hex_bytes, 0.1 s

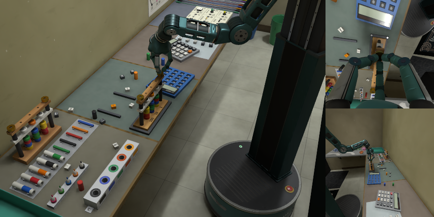R -9 811 1264, 1 100 -1, 70 -2 -72, 9, tips 0 -12 152, 12 7 153, -11 6 153. Base. Camera 1008, 0 63 77, 100 0 0

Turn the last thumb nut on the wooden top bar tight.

7FD7FA81B7FE80A696F00800800800800800800800800800800800800
